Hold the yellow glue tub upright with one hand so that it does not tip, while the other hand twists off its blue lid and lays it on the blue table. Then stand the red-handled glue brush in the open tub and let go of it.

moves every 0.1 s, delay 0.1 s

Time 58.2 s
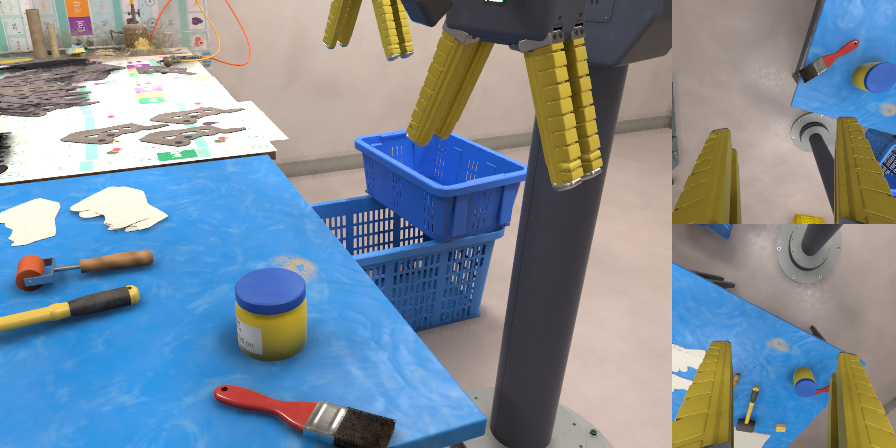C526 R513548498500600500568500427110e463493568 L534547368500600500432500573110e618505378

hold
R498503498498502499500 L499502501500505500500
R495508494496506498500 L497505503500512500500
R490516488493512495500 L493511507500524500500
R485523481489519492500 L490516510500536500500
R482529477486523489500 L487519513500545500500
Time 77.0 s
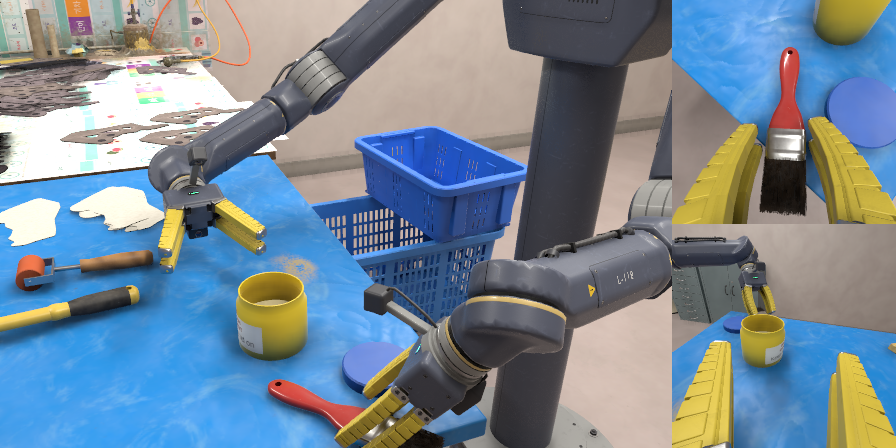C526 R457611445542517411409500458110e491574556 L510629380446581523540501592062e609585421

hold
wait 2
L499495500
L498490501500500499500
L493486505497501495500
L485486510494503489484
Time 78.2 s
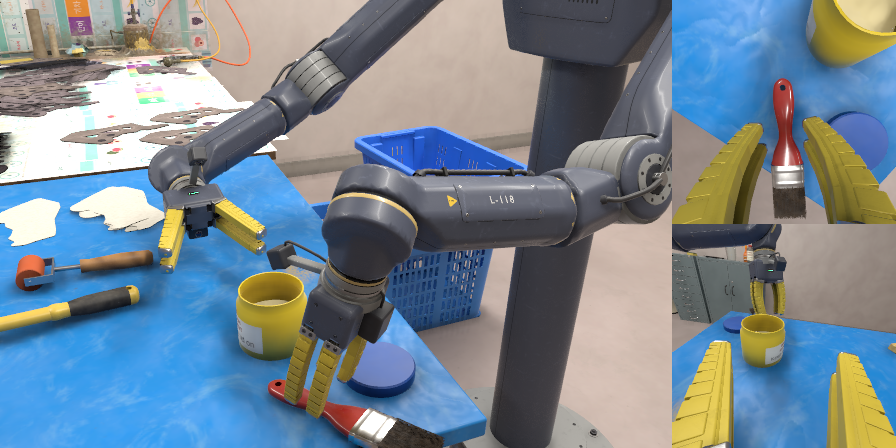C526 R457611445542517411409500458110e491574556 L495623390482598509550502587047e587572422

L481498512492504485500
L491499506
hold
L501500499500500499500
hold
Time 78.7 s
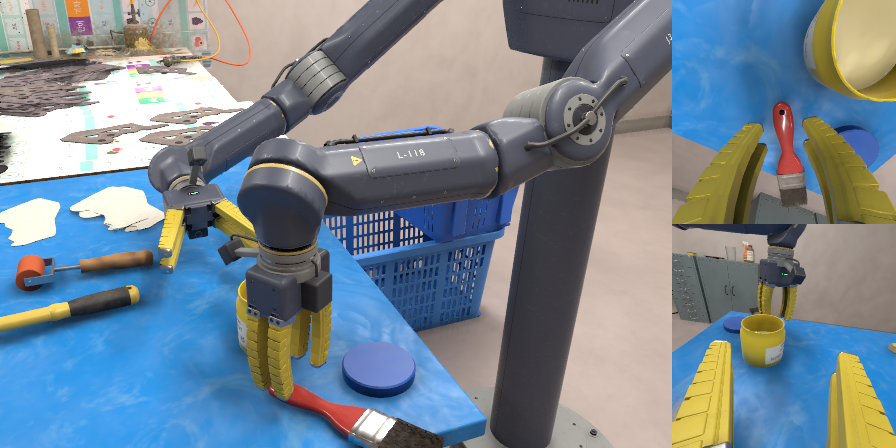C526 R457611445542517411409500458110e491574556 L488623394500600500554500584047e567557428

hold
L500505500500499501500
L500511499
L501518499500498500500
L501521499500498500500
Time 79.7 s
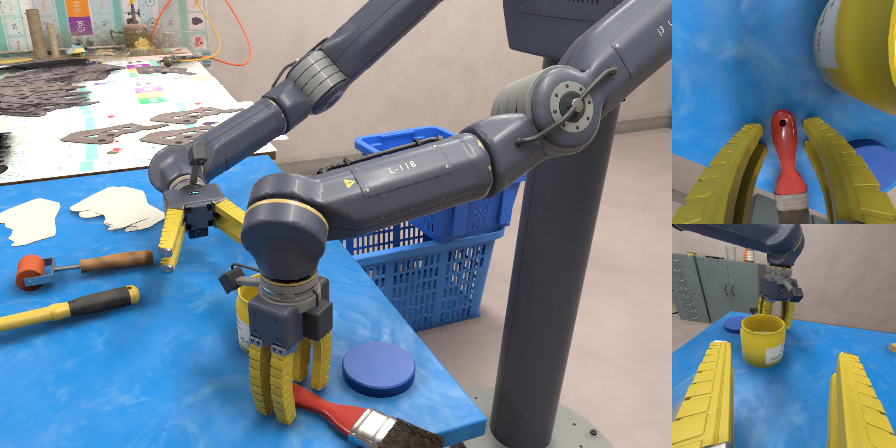C526 R457611445542517411409500458110e491574556 L488632393500600500552500586047e564555430

L500505500500500500490
L502505502500500500464
hold
hold
hold
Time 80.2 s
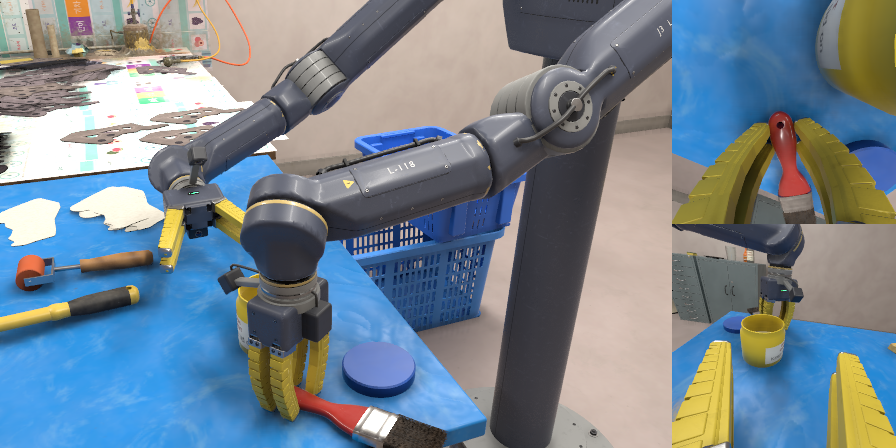C526 R457611445542517411409500458110e491574556 L488632393500600499552501585026e564554430

hold
hold
hold
hold
L502502500
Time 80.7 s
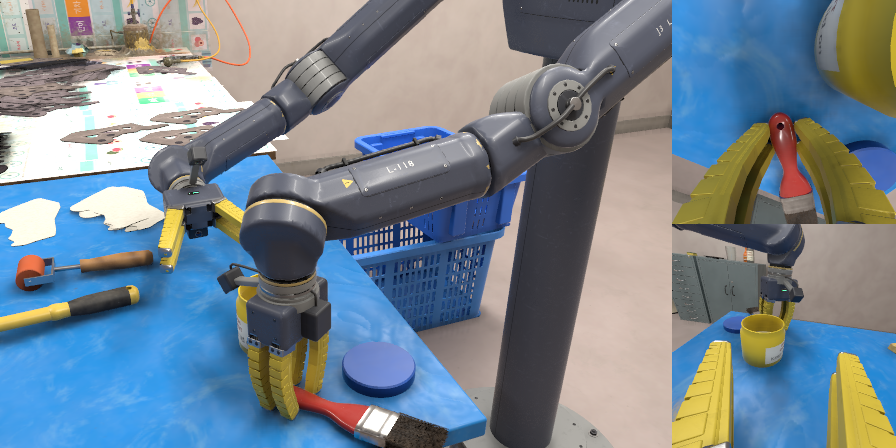C526 R457611445542517411409500458110e491574556 L488632393500600500552500585026e564554430

L502497500
L500485502500499502500
L497472504499498505500
L492464508497497509500
L489459511496495512500
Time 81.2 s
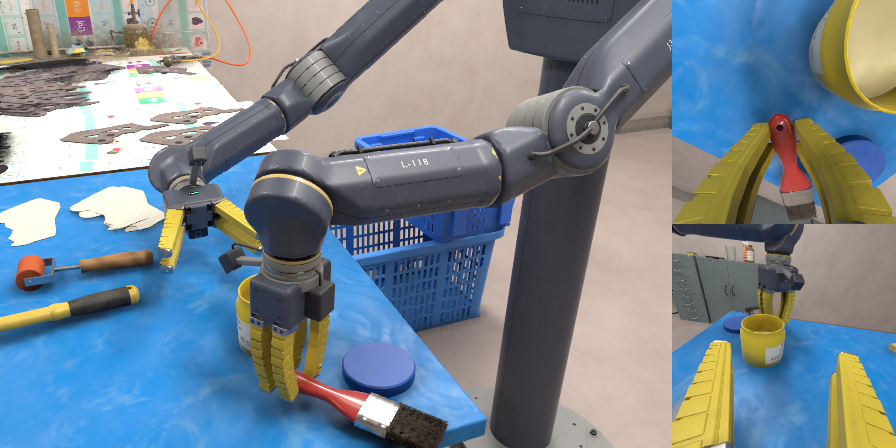C526 R457611445542517411409500458110e491574556 L487624395495600498550504587025e569560429

L486455514495494515500
L483449518495493521500
L479445522494492525500
L479443525494491529500
L479444528494490531500
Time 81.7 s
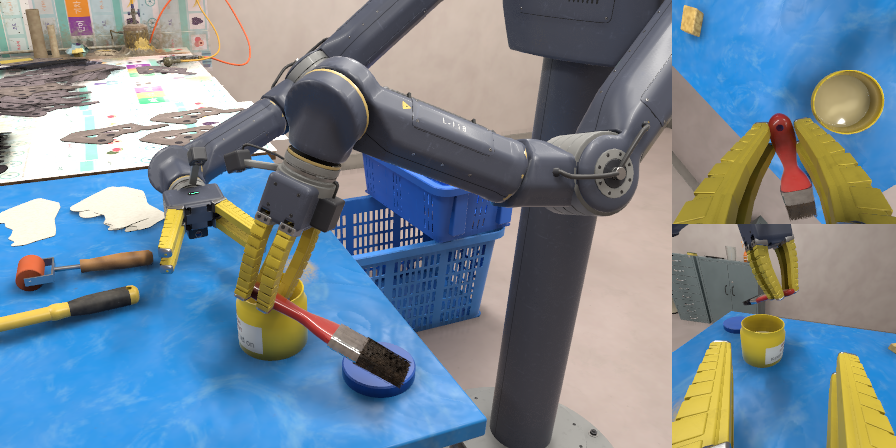C526 R457611445542517411409500457110e491574556 L479598404461591485532529590025e580574430

L482448530495491532500
L484451532496492533500
L488457534497493534500
L493463535497494535500
L498470536497495535500
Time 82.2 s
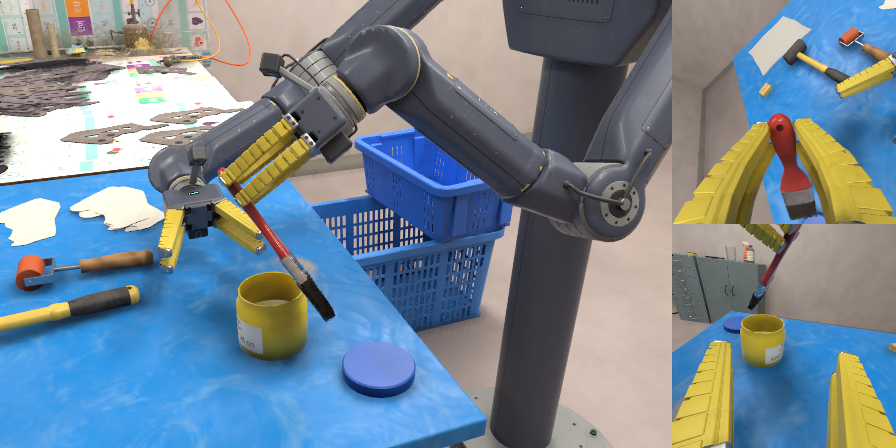C526 R457611445542517411409500458110e491574556 L471573420421554471496543590025e589587440

L503476538498496535500
L506483536499497532500
L507490531499498527500
L506495521499499518500
L504498512499500510500
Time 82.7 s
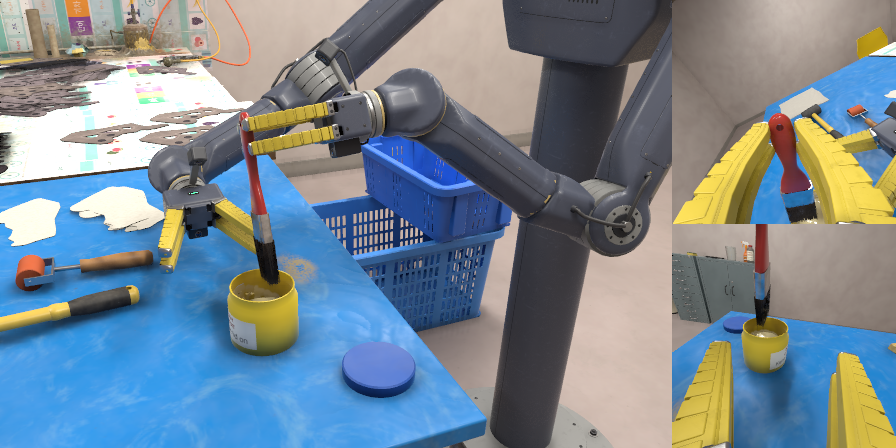C526 R457611445542517411409500458110e491574556 L473564438406506465469535588025e603602459

L502499505
hold
hold
hold
hold
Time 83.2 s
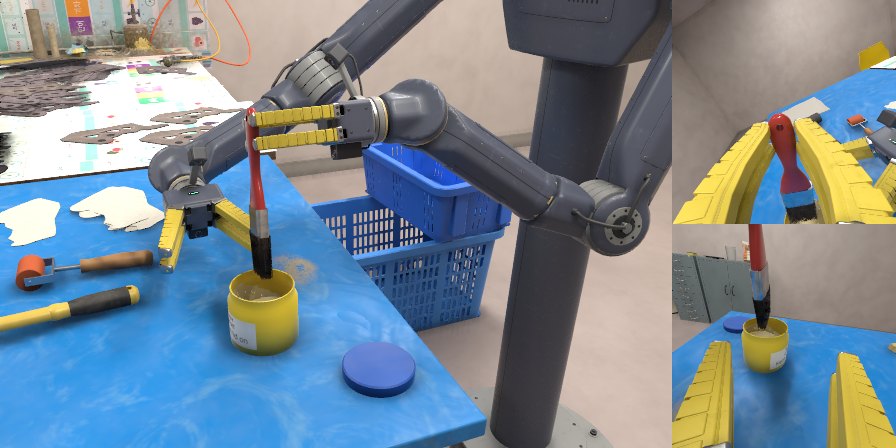C526 R457611445542517411409500458110e491574556 L474563440406500465467534588025e605604464

hold
hold
hold
hold
hold
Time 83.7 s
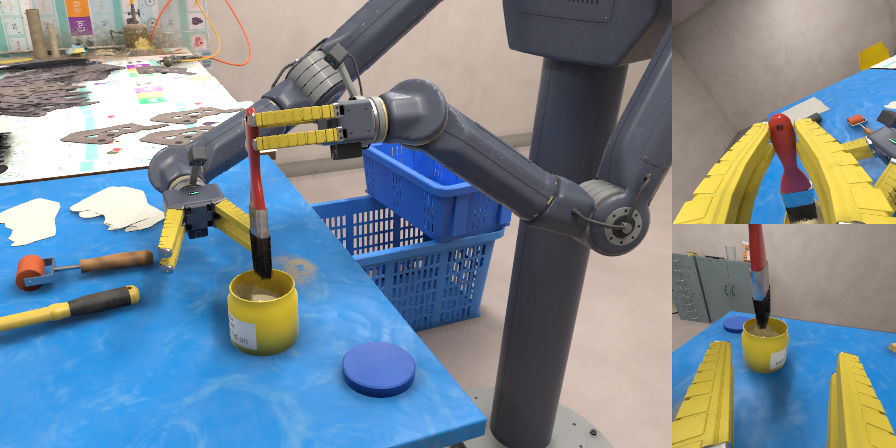C526 R457611445542517411409500458110e491574556 L474563440406500465468534588025e605604464

hold
hold
hold
hold
hold
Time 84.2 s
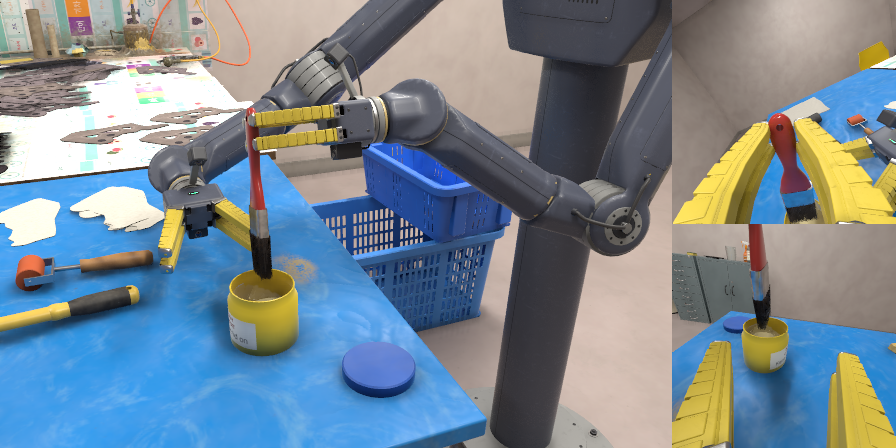C526 R457611445542517411409500458110e491574556 L474563440406500465468534588025e605604464

hold
hold
hold
hold
hold
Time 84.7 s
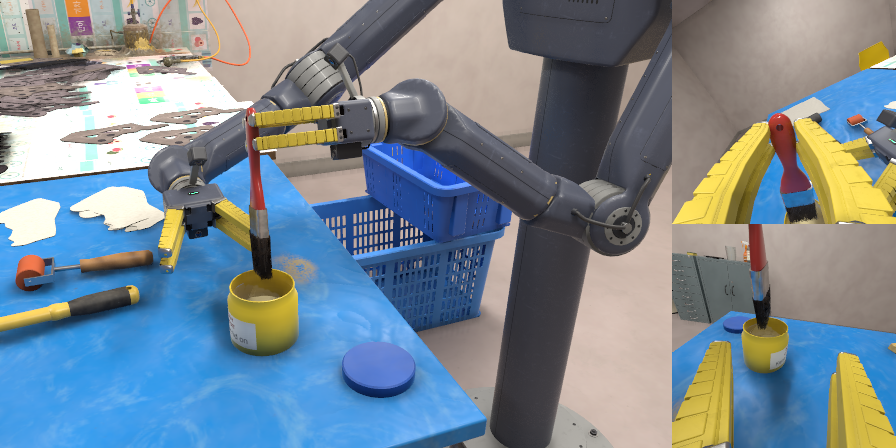C526 R457611445542517411409500458110e491574556 L474563440406500465468534588025e605604464

hold
hold
hold
hold
hold
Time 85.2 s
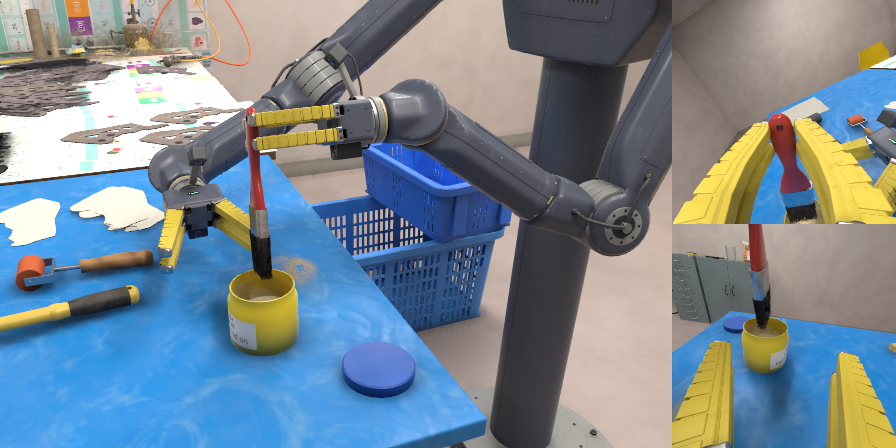C526 R457611445542517411409500458110e491574556 L474563440406500465468534588025e605604464

hold
hold
L497501502498499499500
L494503504497499498500
L492509505496499497500
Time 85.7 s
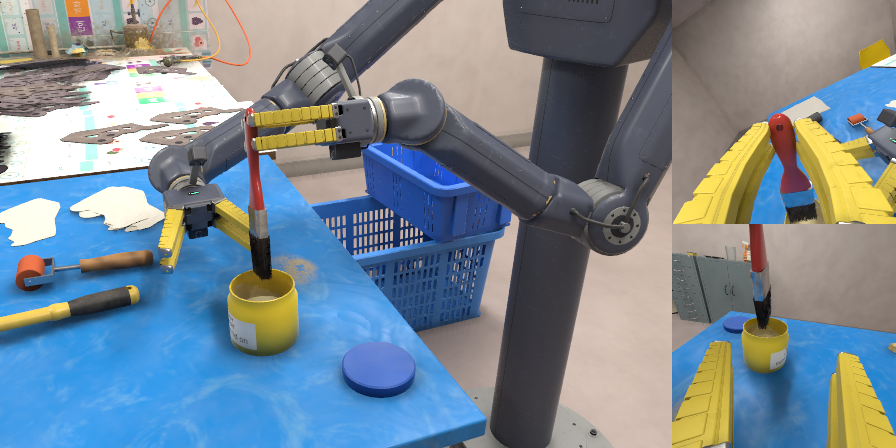C526 R457611445542517411409500458110e491574556 L473563440406501465467536587025e605604464

L494517503496499496500
L497527499
L501534495499500499500
L503536493499500499500
L503532493
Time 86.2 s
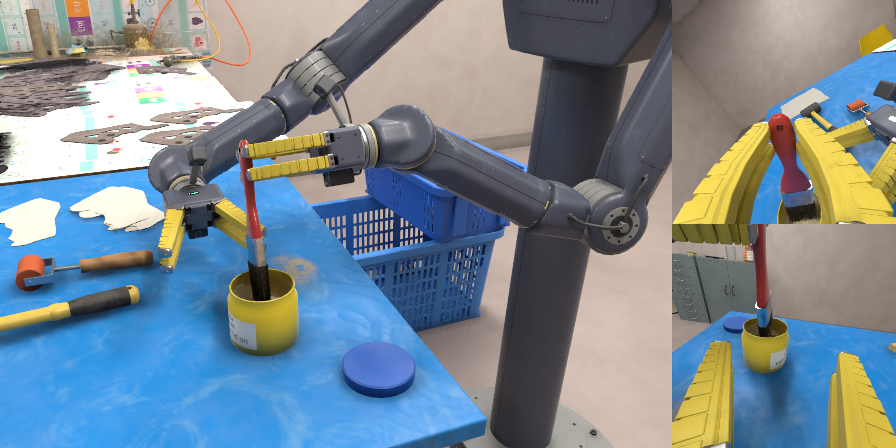C526 R457611445542517411409500458110e491574556 L471576440407503464468541585025e606605467

L502526495
L502519497499500500540
L501511499499500500540
L500507500500500499540
L500507499500500499540
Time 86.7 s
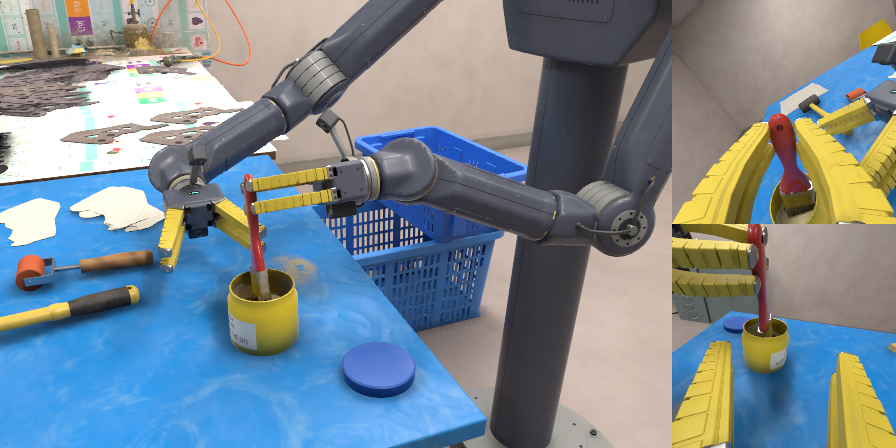C526 R457611445542517411409500458110e491574556 L472585438407502464468543585030e610607469

L501505499500500499539
hold
L500501500501500500500
hold
hold
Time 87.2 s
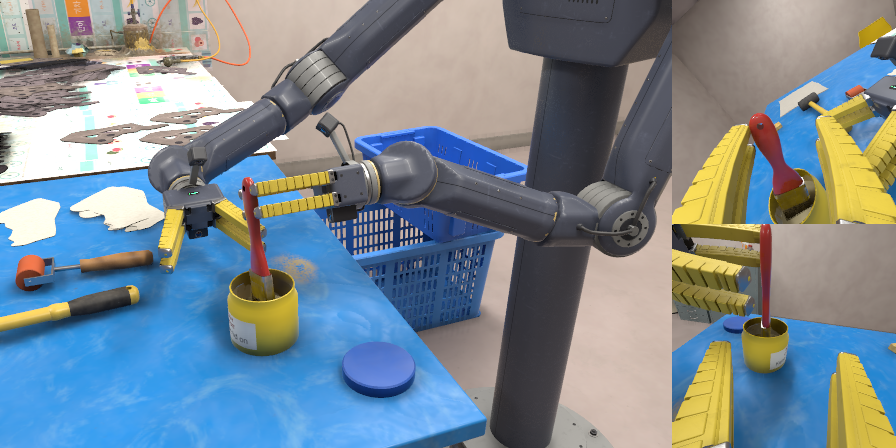C526 R457611445542517411409500458110e491574556 L472587438407503464469543585076e610607468

hold
hold
hold
L506499502
L513498505
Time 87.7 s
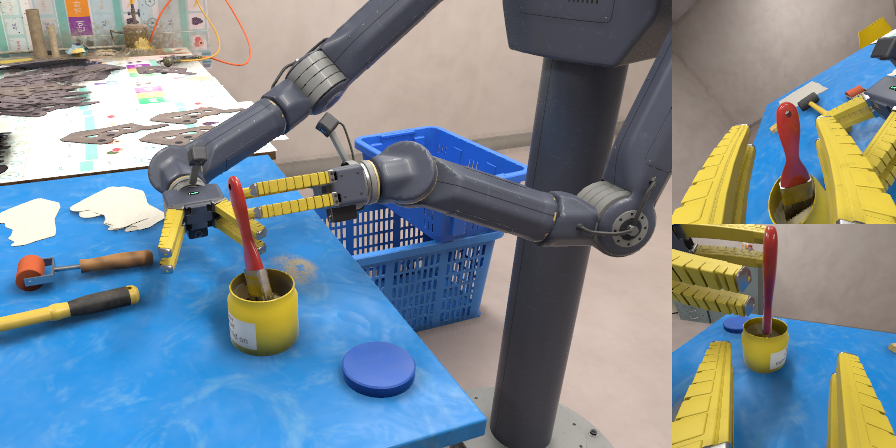C526 R457611445542517411409500458110e491574556 L472587438407503464468543585076e610607468

L524495509
L532490512e528508502
L538485515e531508501
L539481515
L532482512
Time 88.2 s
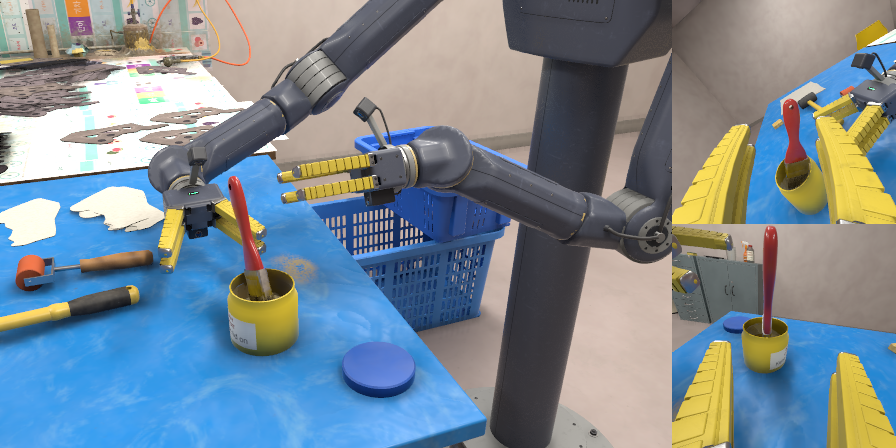C526 R457611445542517411409500458110e491574556 L488582444407503464469543585076e622610469

L522486508
L511493504
L504497501
hold
hold
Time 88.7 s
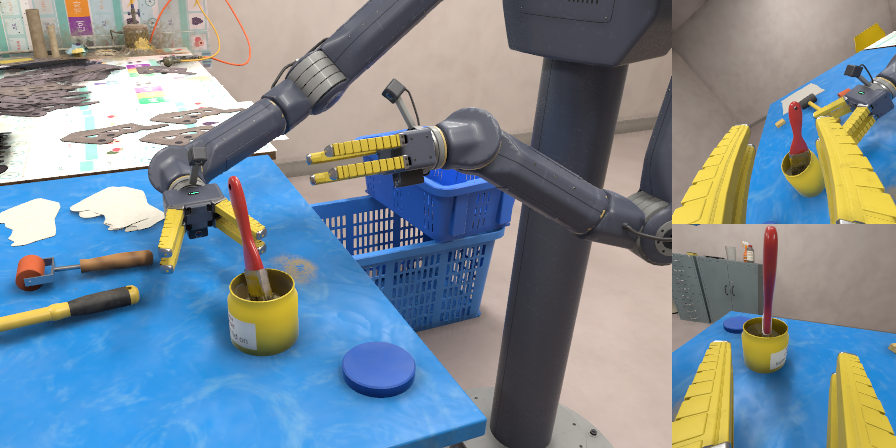C526 R457611445542517411409500458110e491574556 L496577447407503464469543585076e629612470

hold
hold
hold
hold
hold
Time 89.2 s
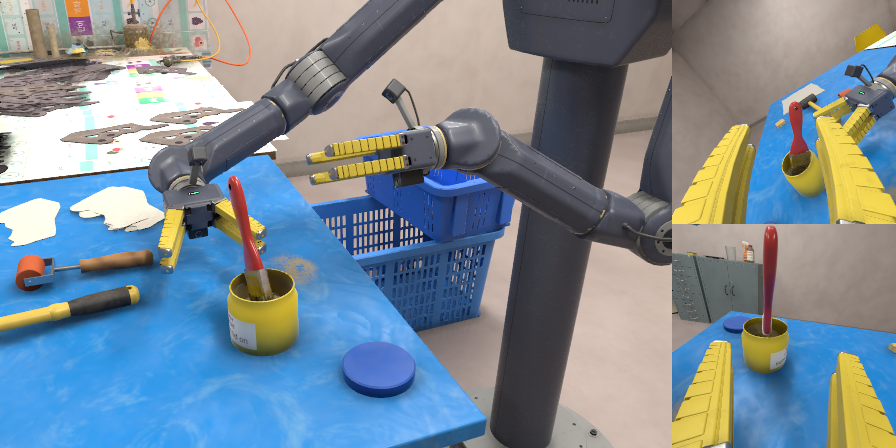C526 R457611445542517411409500458110e491574556 L496577447407503464468543585076e629612470

hold
hold
hold
hold
hold
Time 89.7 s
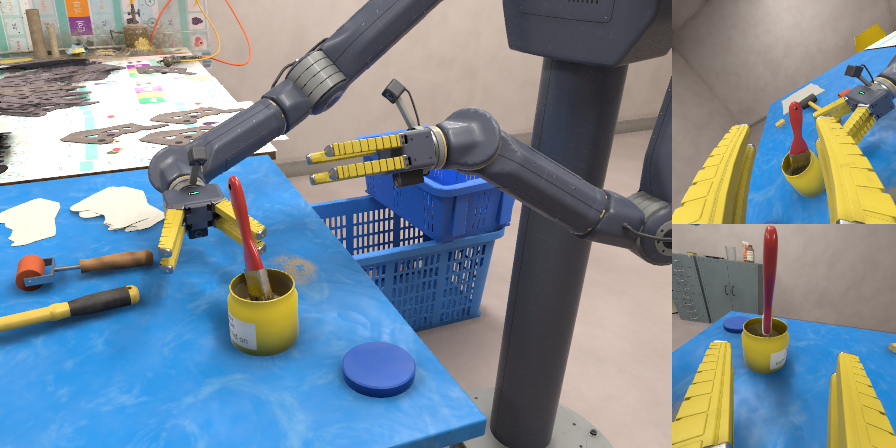C526 R457611445542517411409500458110e491574556 L496577447407503464468543585076e629612470

hold
hold
hold
hold
hold
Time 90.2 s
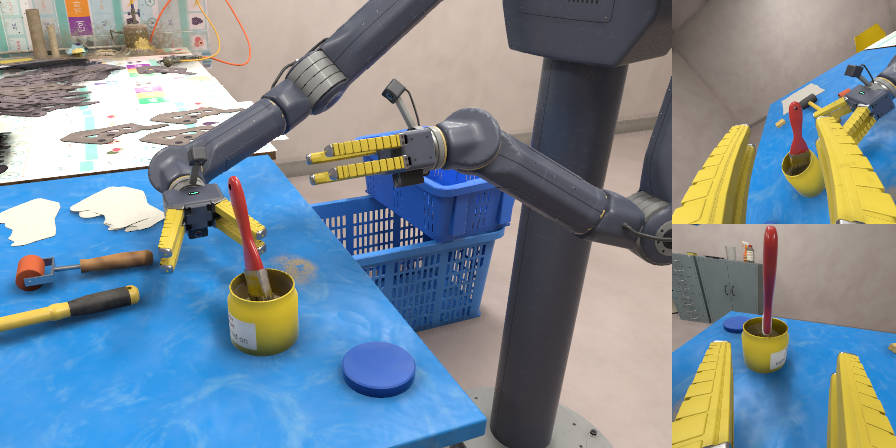C526 R457611445542517411409500458110e491574556 L496577447407503464468543585076e629612470

done
